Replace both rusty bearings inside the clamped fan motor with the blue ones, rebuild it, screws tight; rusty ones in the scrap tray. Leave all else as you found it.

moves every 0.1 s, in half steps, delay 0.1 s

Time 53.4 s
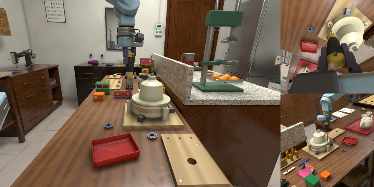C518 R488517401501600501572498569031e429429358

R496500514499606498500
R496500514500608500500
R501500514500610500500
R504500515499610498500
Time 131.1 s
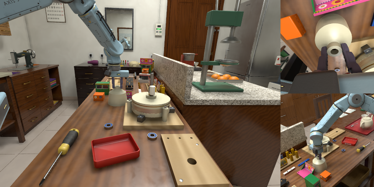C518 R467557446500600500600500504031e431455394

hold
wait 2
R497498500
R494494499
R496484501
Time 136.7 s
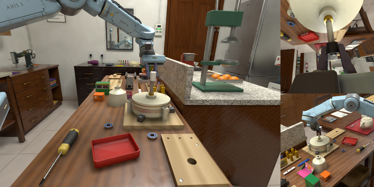C518 R512529404512584447597501523024e440462389

R497452497
R497468474
R495496443498500501500
R492512411
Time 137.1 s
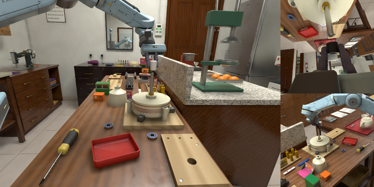C518 R512521401513584447597499523024e438455385

R488518394e499444439
R487526389
R489536388
R488546391
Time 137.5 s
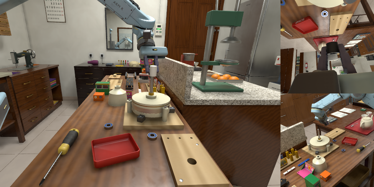C518 R510526378513584447597500523024e438444373

R491550394
R491556397
R490560399
R490566402
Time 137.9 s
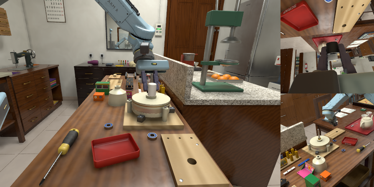C518 R508536358513584447597500523024e440443366

R491570407
R491574409
R492576414
R492578417
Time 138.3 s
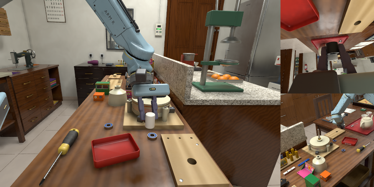C518 R506553335512584447597500523024e448449357

R492578424
R495568440
R496556457
R498546478
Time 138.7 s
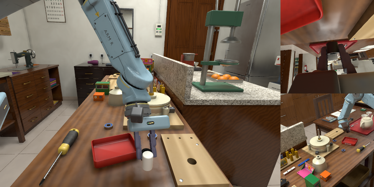C518 R504569320512584447597500523024e455458354

R499540493
R500530500
R501518502
R501508502
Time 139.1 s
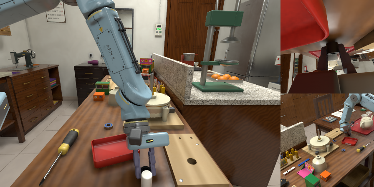C518 R504576318512584447597500523024e457463355

hold
hold
R500500500500500500500
hold
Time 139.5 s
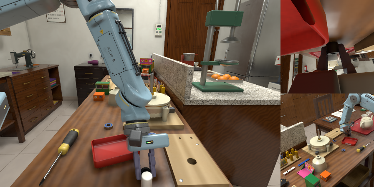C518 R504577318513583446597500523024e457464355

hold
hold
R500500500500500500510
hold
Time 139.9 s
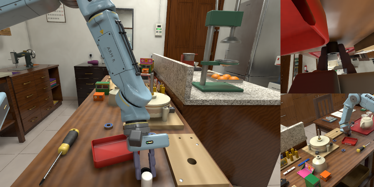C518 R504577318513583446597500523025e457464355

hold
hold
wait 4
R501500502501500502500
hold
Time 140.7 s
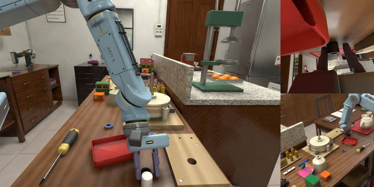C518 R504577318512583446597500523035e457464355

hold
hold
R496500501
R493498503
R493488511
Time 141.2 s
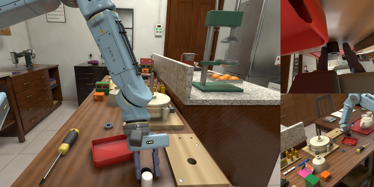C518 R504577318512584447597500523035e457463355

R495476517
R494468521
R496464524502500499497
R505468535503498500500
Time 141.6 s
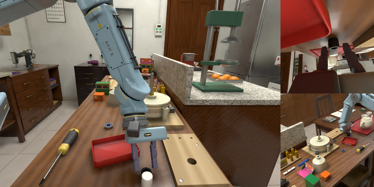C518 R503572322512584447597500523035e455460356

R515472550504494502494
R527472571508490504500
R536468589511486504496
R541468595514482504500
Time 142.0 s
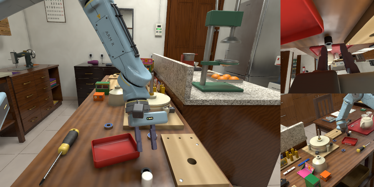C518 R506566332514586450596500527028e452455357

R541468598515482506497
R541468598515480506500
R541470598516480507500
R542472600516480507500
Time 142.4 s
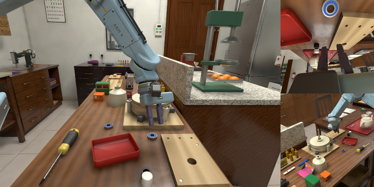C518 R514559353516591461592500540021e451454357

R541474595513482507500
R538478591512486506500
R532482577509488505500
R525490559505492503500
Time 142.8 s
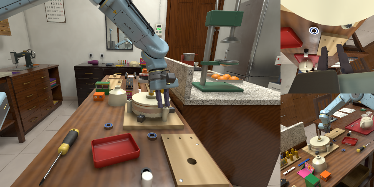C518 R523553374516595473585500552021e454459359

R518498542504496502500
R510512522
R504520505
R500516500
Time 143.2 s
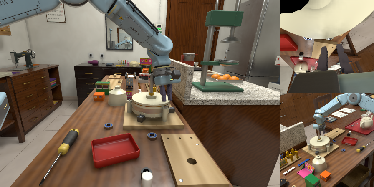C518 R527553384515596477583500555021e456466363

hold
hold
hold
R500508497
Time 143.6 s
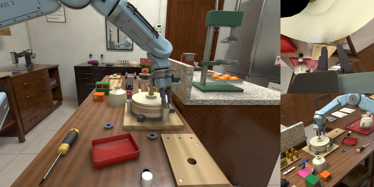C518 R527554384515596477583500555021e456466363

R500518497
R502522499
R501518502500498500494
R503510503
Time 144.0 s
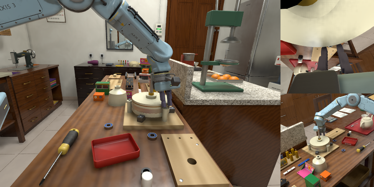C518 R527558384515596477583500556021e457468363

R504502505
R504500502
hold
hold
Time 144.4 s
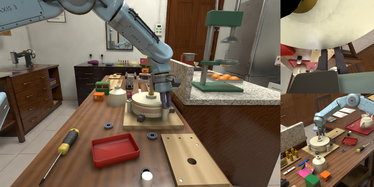C518 R528558384515596477583500556015e457469364

R500500500500500500493
hold
hold
hold
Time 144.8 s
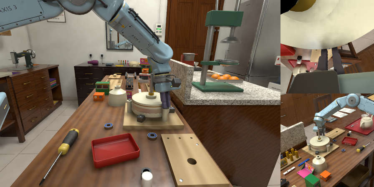C518 R528558384515596477583500556010e457469364

R500500500500500500497
R500500500500500500497
R500500500500500500497
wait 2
R500498500500494500500
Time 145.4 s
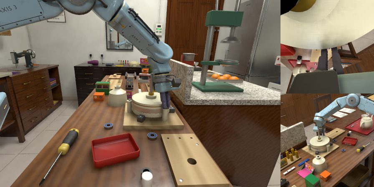C518 R528558384515596477583500556010e457469364

R501498502500486500500
R503496500500482500500
R500496500500482500500
R500498500500488500500
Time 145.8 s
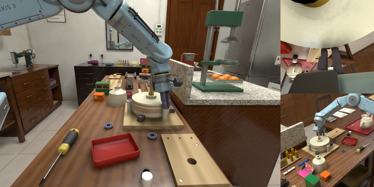C518 R528558384517596479577500564010e457468363

hold
hold
hold
R500488500
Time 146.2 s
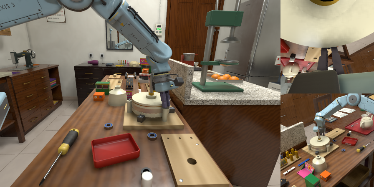C518 R528558384518596479574501567010e457467362

R500480497
R503482482502502499500
R510494461500504500500
R518506431500510500500
